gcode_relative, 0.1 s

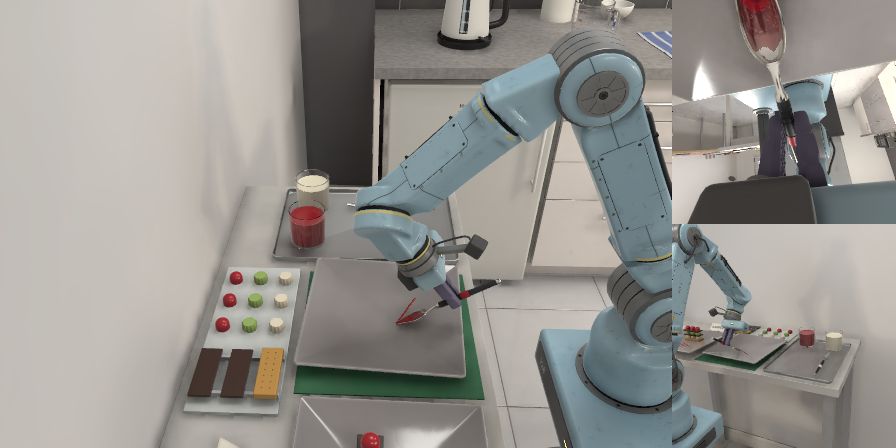R 373 4 77, -59 3 -81, -5 -100 0, 9. Camera 507 718 728, 6 -81 -58, -100 -6 -2

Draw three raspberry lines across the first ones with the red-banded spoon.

G91 G1 X1.5 Y2.7 Z-0.1 A0.0 B0.0 C0.0 S0.4
